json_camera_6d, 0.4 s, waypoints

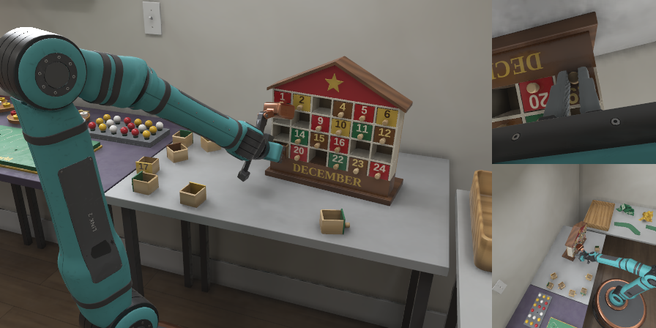R 85 -24 1429, 41 15 90, -88 -21 43, 13. Base. Camera 671, 1 -90 -43
{"arm": {"position": [0.085, -0.024, 1.429], "rotation": [-0.257, 0.965, -0.048, -0.876, -0.211, 0.434], "gripper": 0.013}, "base": [0.000, 0.000, 0.000]}

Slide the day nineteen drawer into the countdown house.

{"arm": {"position": [0.092, -0.030, 1.440], "rotation": [-0.219, 0.975, 0.030, -0.875, -0.210, 0.435], "gripper": 0.010}, "base": [0.000, 0.000, 0.000]}
